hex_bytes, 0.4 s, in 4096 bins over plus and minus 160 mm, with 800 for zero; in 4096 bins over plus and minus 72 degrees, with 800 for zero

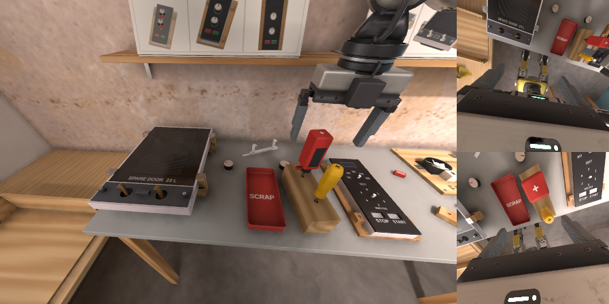R 193 169 250, 0 100 0, 98 0 -18, 110. L -81 -39 207, 0 100 0, 100 0 0, 110. Base. Head 0 40. Camera 426, 0 64 77, 100 0 0

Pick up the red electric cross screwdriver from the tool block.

8008008008008008000008008008008008008000008098006AE800800
